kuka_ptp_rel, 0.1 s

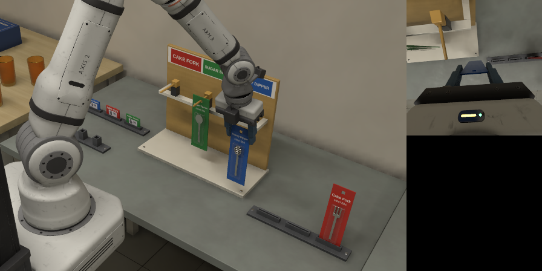R joints 34 18 121 14 29 -39, 475 -244 212, 25 -3 -97, -10 -100 0, 55. Torso joints 526. Camera -557 -663 933, 74 38 -55, 48 -87 5

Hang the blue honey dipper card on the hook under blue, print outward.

PTP_REL {A1 -1.81, A2 -0.31, A3 0.48, A4 -0.37, A5 -0.69, A6 2.07}
GRIP(51.6)
